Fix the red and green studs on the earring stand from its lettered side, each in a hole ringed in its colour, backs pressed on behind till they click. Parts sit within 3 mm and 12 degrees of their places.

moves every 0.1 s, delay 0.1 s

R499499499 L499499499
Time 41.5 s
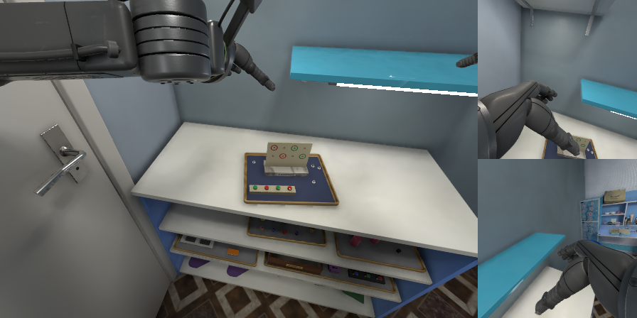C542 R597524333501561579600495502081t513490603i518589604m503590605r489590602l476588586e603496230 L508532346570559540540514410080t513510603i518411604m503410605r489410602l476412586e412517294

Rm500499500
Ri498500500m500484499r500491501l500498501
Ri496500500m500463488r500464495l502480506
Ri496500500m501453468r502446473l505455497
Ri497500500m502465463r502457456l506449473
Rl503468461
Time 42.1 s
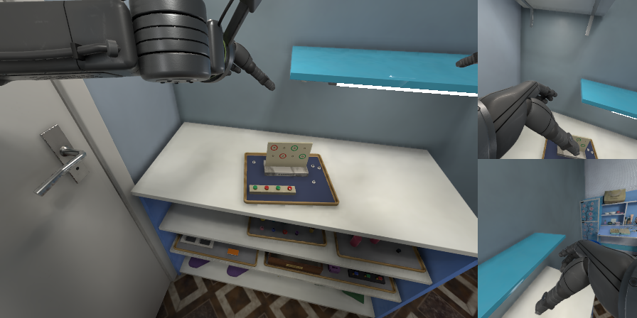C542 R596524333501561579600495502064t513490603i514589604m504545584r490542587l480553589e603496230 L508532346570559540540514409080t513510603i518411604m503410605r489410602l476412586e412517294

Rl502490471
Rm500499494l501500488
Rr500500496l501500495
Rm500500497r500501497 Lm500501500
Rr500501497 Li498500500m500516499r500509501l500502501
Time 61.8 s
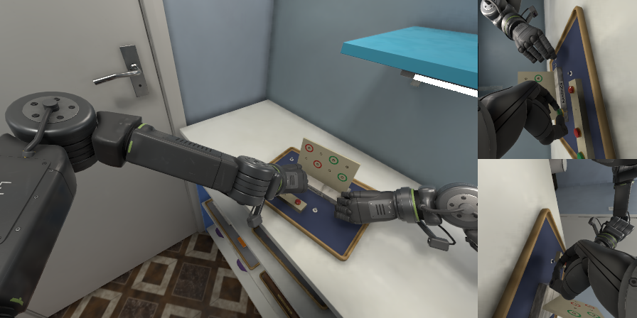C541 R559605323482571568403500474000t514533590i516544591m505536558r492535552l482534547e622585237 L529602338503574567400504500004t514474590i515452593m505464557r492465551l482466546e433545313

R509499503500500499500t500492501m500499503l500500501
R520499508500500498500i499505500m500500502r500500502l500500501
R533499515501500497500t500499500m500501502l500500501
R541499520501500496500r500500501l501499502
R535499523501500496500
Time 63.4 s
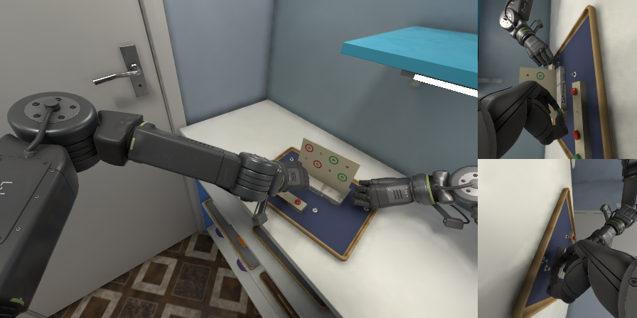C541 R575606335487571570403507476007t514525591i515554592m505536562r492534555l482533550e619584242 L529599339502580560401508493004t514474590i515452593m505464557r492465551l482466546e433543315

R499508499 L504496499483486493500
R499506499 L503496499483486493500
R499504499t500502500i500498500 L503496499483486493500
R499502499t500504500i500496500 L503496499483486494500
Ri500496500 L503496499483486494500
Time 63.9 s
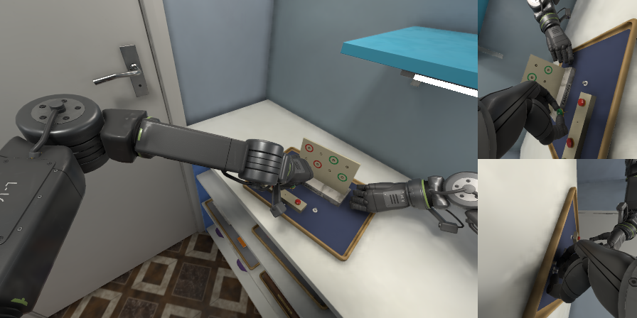C541 R575610335487570570403507476006t514526591i515554592m505536562r492534555l482533550e619585241 L531598338500593537406513468004t514474590i515452593m505464557r492465551l482466546e435544315

Ri501495500 L504496499483486493500
Rt500502500i501495500 L504496500483486493500
Rt500502500i501495500 L504496499483486493500
Rt500502500i501495500 L503496499483486494500
Rt500503500i501494499 L503496500483486494500
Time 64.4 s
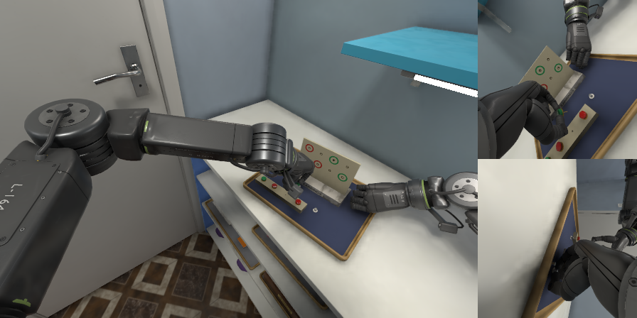C541 R576612335486570570403506475000t514530591i515550593m505536562r492534555l482533550e621588242 L534599336504599511417510445004t514474590i515452593m505464557r492465551l482466546e438548314

Rt500503500 L503496500483486494500
Rt500501500 L503497500483486494500
Rt500501498i500496497m500500499l500500499 L503497499483486494500
R500500500t501503497i501494496m500500497r500500498l500500498 L503497500483486494500
R500497500i501495497 L503497500483486494500
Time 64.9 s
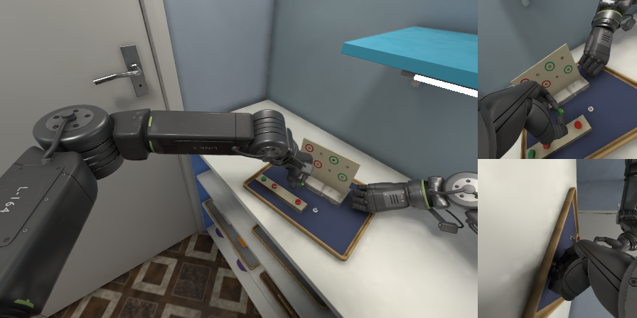C541 R576612335487571570403507475000t514531591i515548592m505536562r492534555l482533550e621588242 L536597336514598486432499426004t514474590i515452593m505464557r492465551l482466546e439551314

R500493499i501495498m500500497r500500497l501500498 L502497500483486494500
R499489499m500500497l501500498 L502497499483486494500
R499487499t500502499i501496498r500500498 L502497499483486494500
R499487499r500501498 L502497499483487494500
R499489499l500501499 L502498500485489495500
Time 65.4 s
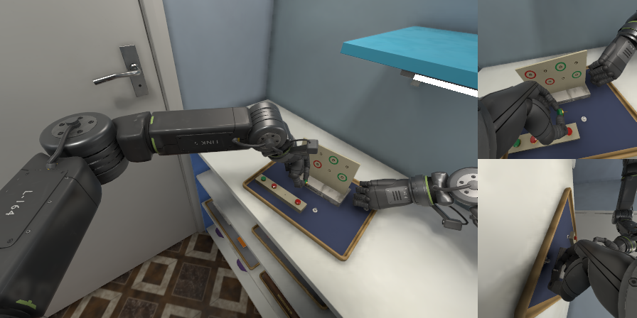C541 R575606335487571570403507476000t515531590i516548592m505537557r492533552l483533547e619584242 L537594336528589464448483416004t514474590i515452593m505464557r492465551l482466546e438552316

R499491499 L501498499489491496500
R499493499 L500498499494495497500
hold
hold
L499500499500500500500
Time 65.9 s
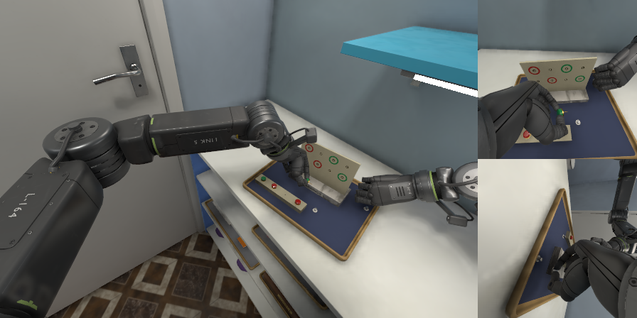C541 R575603335487571570403507476000t515530590i516548592m505537557r492534551l482534546e619583242 L538593335536582456456474414004t514474590i515452593m505464557r492465551l482466546e437554316

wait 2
L499499499
R499499499499499501500 L499499499499498500500e501497500
R500498498496498504500e496505505 L500498500498496499500e501497500
R500498496492498508500 L501498500496492497500
R499498494489497512500 L502498500493489496500
R498498492487497515500e499500507 L502498500491486495500
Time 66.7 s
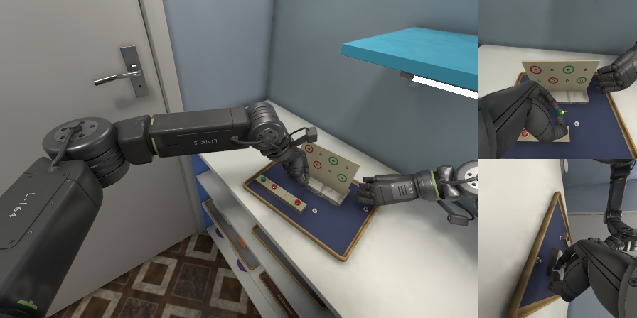C541 R575604334481574565404499474000t515530590i516548592m505537557r492534551l482534546e619585243 L538593335541580456461471413004t514474590i515452593m505464557r492465551l482466546e437554316

R497498492486498517500e501496505 L502498500490485495500
R498498492486499517500e502494503 L503498500490484495500
R498499492487500517500e501496502 L503497499490484495500
R498499492487502517500e502494501 L503497499490484495500
R499498493486503517500e501497500 L503497500490484495500
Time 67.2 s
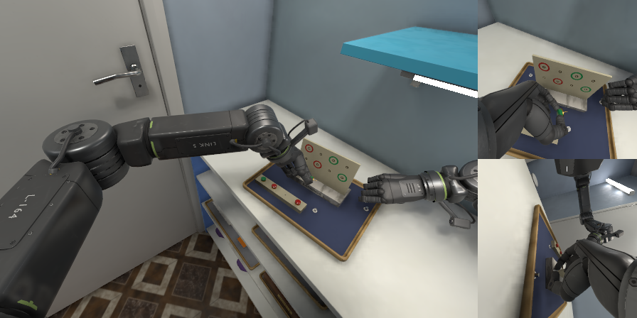C541 R574603330460578548409468475000t515530590i516548592m505537557r492534551l482534546e619583245 L541592336557569456480460411004t514474590i515452593m505464557r492465551l482466546e437555316

R500496495486504517500e500501500 L503497500489483494500
R502495497486505516500 L503498500489483494500
R502495498486506516500 L503498500489483494500
R503494500486507515500 L503497499489484495500
R502493502485507515500 L503497499489484495500
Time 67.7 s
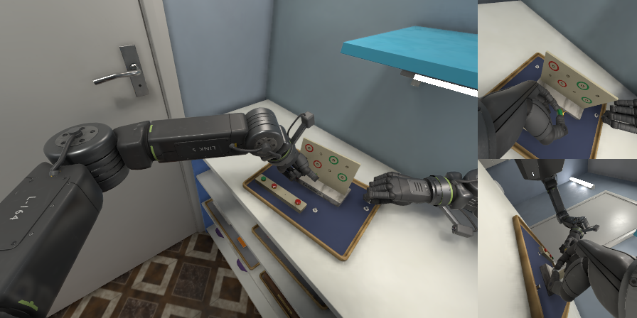C541 R574601329443574535419442492000t515530590i516548592m505537557r492534551l482534546e619583244 L543590336573556462499445416004t514474590i515452593m505464557r492465551l482466546e436556316

R501492505485507514500 L503497499489484495500
R500492508484508513500 L503497500488484494500
R498491510484508513500 L504497500488484494500
R496491512484508512500 L504497500488484495500
R493490515483507512500 L504496500488483495500
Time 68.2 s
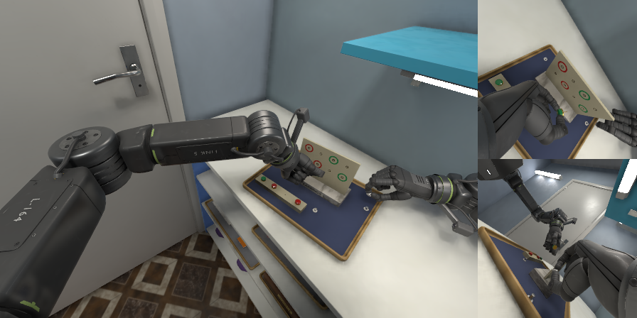C541 R574598332431568525434426517000t515530590i516548592m505537557r492534551l482534546e618584245 L545589337586544473513431429004t514474590i515452593m505464557r492465551l482466546e437558316

R490489518483506511500 L504496500488483495500
R487488520483504511500 L504496500488483494500
R484487523483501510500 L504496500487483494500
R482486525484497509500 L505496501487483494500
R479485527485493507500 L506496502487483495500
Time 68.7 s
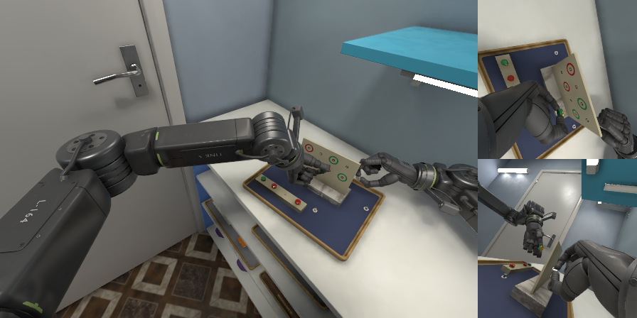C541 R569593340421560512449424541000t515530590i516548592m505537557r492534551l482534546e615586253 L548587338594532490523417450004t514474590i515452593m505464557r492465551l482466546e439560316

R476484528486489506500 L506497502488483495500
R476484524488488504500 L507497503489486495500
R479487516491488502500 L507497504492489496500
R486491508495491501500t499503499 L506498504495493497500
R492495502
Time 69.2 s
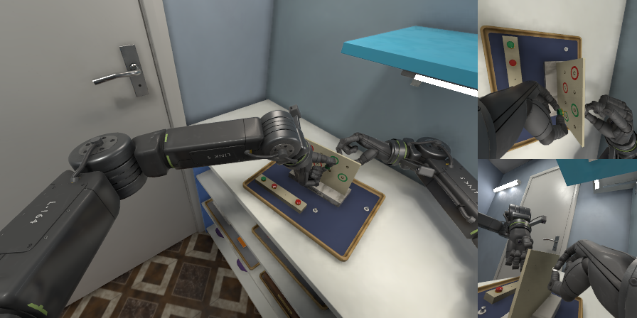C541 R560586350417554487447429547000t515530590i516548592m505537557r492534551l482534546e605584272 L552586340597525506526408470004t514474590i515452593m505464557r492465551l482466546e443561316

hold
hold
R499499499
hold
hold
R499499497499505500500 L499498500
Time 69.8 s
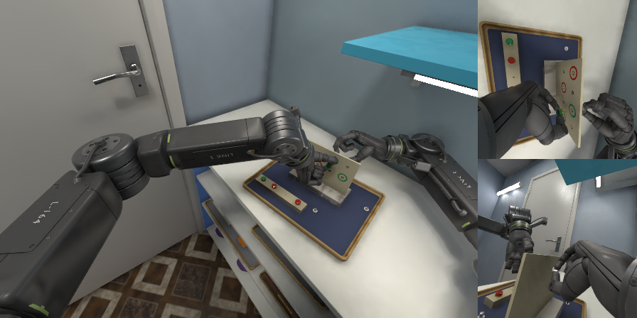C541 R558586351417553484446429546000t514530590i516548592m505537557r492534551l482534546e603583276 L552586340597525508526408472004t514474590i515452593m505464557r492465551l482466546e444561316

R498498495499510501500 L500497501e500497500
R498498494499509501500 L501497502e501497500
R498498496 L502498502e503498500
R498499497 L501499502e503499500
R497499498 L501500503
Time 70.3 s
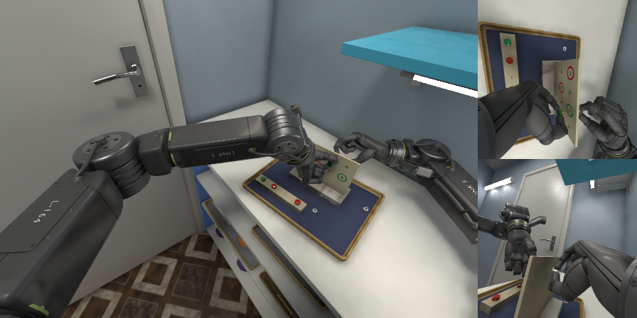C541 R558585350415552492451429552000t514530590i516548592m505537557r492534551l482534546e606585270 L553585342597525508526408472004t514474590i515452593m505464557r492465551l482466546e444561316

R497499498 L502499502
R497499497 L503499502
R497499497 L504499503
R497499497 L503499504
R497500497 L502499503
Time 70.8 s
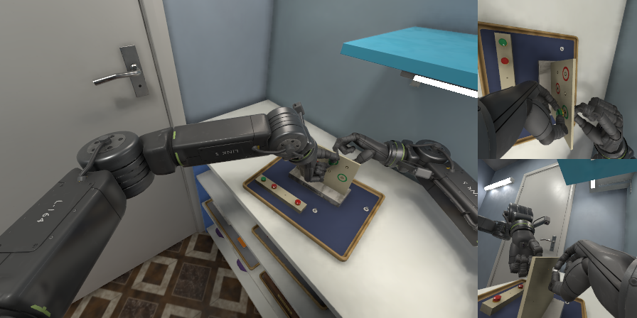C541 R557585349415552492451429551000t514530590i516548592m505537557r492534551l482534546e607585269 L555585343597525507526408472004t514474590i515452593m505464557r492465551l482466546e446560316

R496500496 L501499502
R496499496
R496499496 L500499499
hold
hold
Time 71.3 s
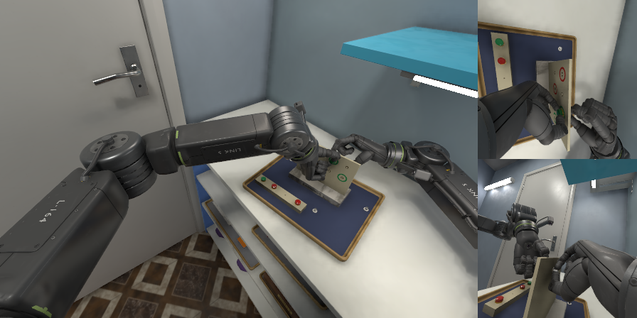C541 R556586348415552492451429552000t514530590i516548592m505537557r492534551l482534546e607586268 L555585344597525508526408472004t514474590i515452593m505464557r492465551l482466546e447560316

hold
Rt500502499i500498499 Lt500498499i500502499
Rt500501500i500499500 Lt499500500i500501500
Rt500499500i500501500 Lt500501500i500499500
R499499499t500498500i500502500 Lt500502500i500498500
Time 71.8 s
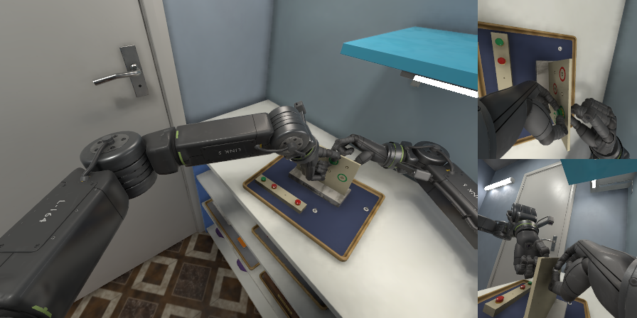C541 R556586348415552492451429552000t514530590i515548592m505537557r492534551l482534546e607586268 L555585344597525508526408472004t514474591i515451593m505464557r492465551l482466546e447560316

R501499501t500497500i500503500 L497499497t500503500i500497500
R503499502t500495500i499505500m500500502r500500502l500500501 L496498495t500503500i500497500
R504501501t500497500m500500503l500499502 L495495493t500506500i499492499m500500502r500500502l500500501
R505503499m500500504l500499503 L497492493t500503500m500500504
R505505497i500501499m500500503r500500502 L499490494t500501500m500500504l500500502
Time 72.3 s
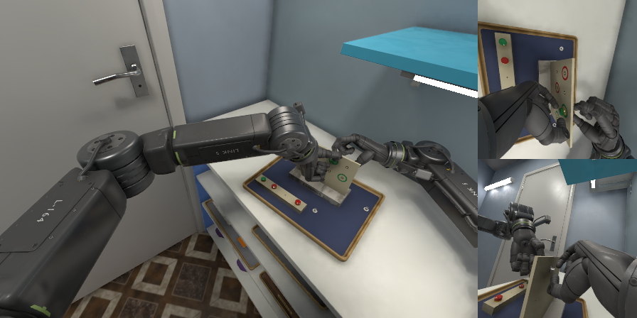C541 R557586348415552491451429552006t514526590i515553592m505536559r492534552l482533547e607585269 L554584342597525508526408472013t514480591i515445592m505464558r492466552l482466547e446560316

R505505496m500500502 L501490495t500498500r500500502
R502503495t501500500r500500502l500500501 L502492498m500500502
R499501496m500500501l500500501 L502495500t500499500r500500502l500500501
R496500496 L502498501i500501500
R495500496 L502499501l500500501
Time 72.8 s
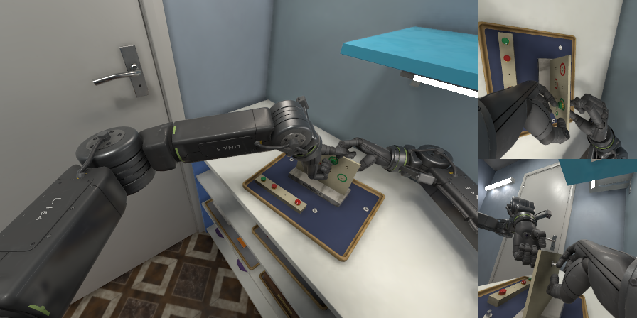C541 R559588347415552492452429552007t515526590i515553591m505536562r492534555l482533550e608586267 L555581342597525508526408472013t514479591i514442592m505464562r492466554l482466549e447558316

R495500496i500500501 L503499501r500501501
R494500496 L504498502
R494500496 L504498502501500499500l500501501
hold
Ri500501503 Li500500502
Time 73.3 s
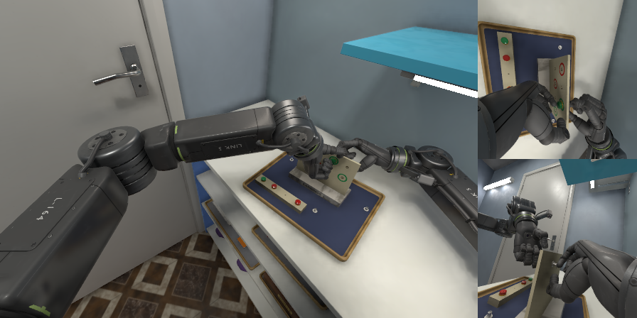C541 R559588347415552492452429552006t515526590i515553590m505536562r492534555l482533550e608586267 L556582342597525508526408472013t514479591i514442590m505464562r492467555l482467550e448558316

Ll501500500
Li499500503
R495500497i500501504 L502498501
R498500499i499501504 L499499498
R502499502i499502504 L495499495500500499500i500500503
R505500501503502500500 L492500494498498498500
R508500499505505500500i500501500 L490501494495495497500
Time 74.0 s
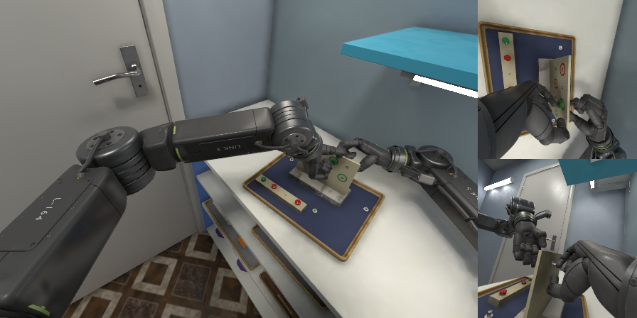C541 R559588347415552492452429552007t515526590i514554593m505536562r492534555l482533550e608586267 L555581341597524508526408472014t514479591i514442593m505464562r492467555l482467550e447558316

R511501493507508499500i501499498 L488501495491491495500i500501499
R513502489509509498500 L488502496487488494500i500501498
R515504486510508497500i500499498 L488504497485486493500
R514505485511507496500 L489505498484486492500i500500499
R513505485511505495500 L490505499484486492500
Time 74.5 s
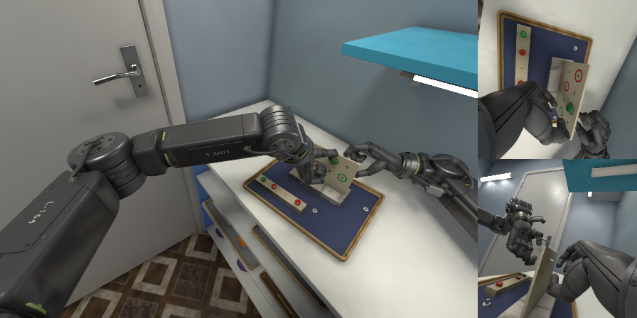C541 R564589345416554506456425549006t515526590i515553592m505536562r492534555l482533550e612587259 L550582340596519519522403490013t514479591i514443592m505464562r492467555l482467550e442562316

R512505484511504494500 L490505499484486493500
R511505484510503494500 L490505499485486493500
R510504484510501493500 L490505499485485493500
R508503485510500492500 L490505499485485493500
R506503486510499491500 L491505499484486492500
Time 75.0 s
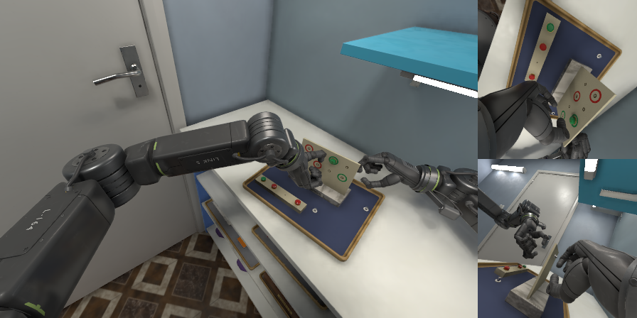C541 R570592339422559521452421539006t515526590i515553591m505536562r492534555l482533550e616586249 L546585341592515536509402518013t514479591i514442591m505464562r492467555l482467550e438567315

R505503486510498491500 L491505500484486492500
R503502486510497490500 L490505500484486493500
R501502487510496490500 L490505500484486493500
R499502487510495489500 L491505500485486493500
R496502488509495489500 L491505500485486492500
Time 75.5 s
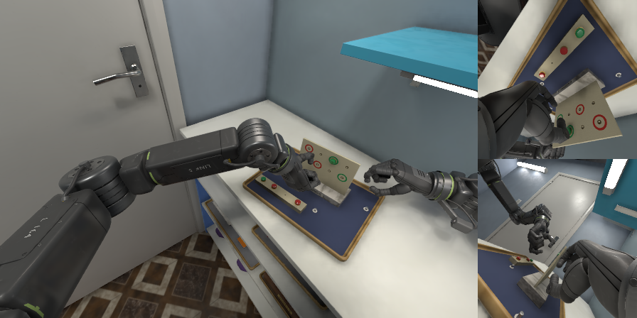C541 R573594333430566529439424525006t515526590i515553591m505536562r492534555l482533550e619583244 L542587341584517552492410542013t514479591i514442591m505464562r492467555l482467550e434573313

R494502488509495489500 L491504500485485492500
R492502489510495489500 L490505499484486493500
R490502489510495489500 L490504500484486493500
R488502490510495489500 L491505500484486493500
R485503490510495489500 L491504501484486493500
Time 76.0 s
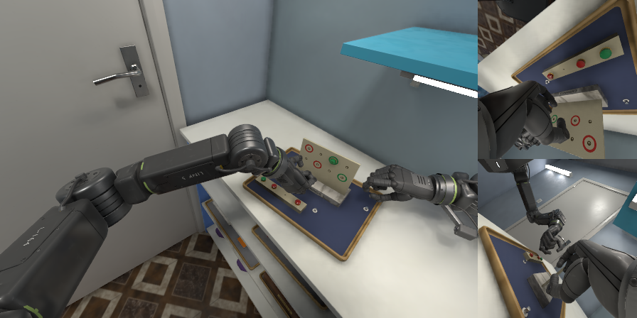C541 R571595328440572535426434509006t515526590i515553591m505536562r492534555l482533550e621580241 L538590342572523565471424559013t514479591i514442591m505464562r492467555l482467550e431578311

R484503491510494489500 L491504501484486493500e494508496
R483503492510494489500 L491504501485486492500
R482503494510495490500 L491505500485485492500
R481504495510495490500 L490505501484485492500
R481504496510495490500 L490505501484486493500
